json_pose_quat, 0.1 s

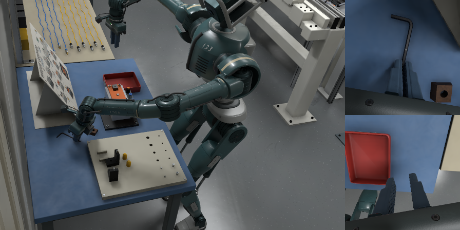R 392 -341 164, 1 0 -100, 29 -96 0, 24. L 649 89 -4, 20 -21 -96, -73 -68 0, 4. Base. Camera 821 1250 1155, -34 -68 -65, -93 34 13
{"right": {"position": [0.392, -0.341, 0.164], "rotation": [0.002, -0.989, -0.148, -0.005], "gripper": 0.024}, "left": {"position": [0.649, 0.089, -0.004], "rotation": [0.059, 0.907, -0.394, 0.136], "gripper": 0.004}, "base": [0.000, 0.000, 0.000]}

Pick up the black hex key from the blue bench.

{"left": {"position": [0.649, 0.089, 0.011], "gripper": 0.000}}
